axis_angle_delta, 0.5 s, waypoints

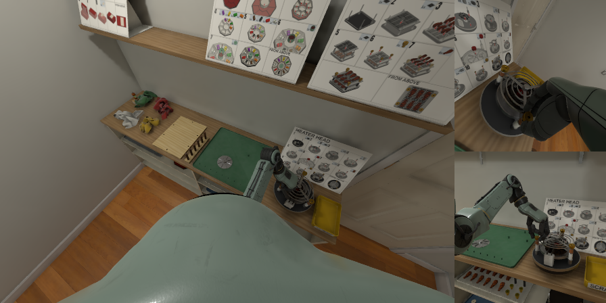R 389 -344 1011, 0 0 -100, -56 -83 0, 20, tips 20 35 149, 31 75 150, 8 75 150, -14 48 80. Base. Camera 101 -7 1807, 56 -5 -83, -10 -100 0

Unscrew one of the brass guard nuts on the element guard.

position: 0.0 0.0 0.0; rotation: 0.00 0.00 1.00 5.4; gripper: 0.3; thumb: 0.1 1.4 -0.4; index: -0.1 -0.7 -0.1; middle: 0.0 -0.8 -0.3; ring: 0.0 0.0 -0.4
base: 0.0 0.0 0.0
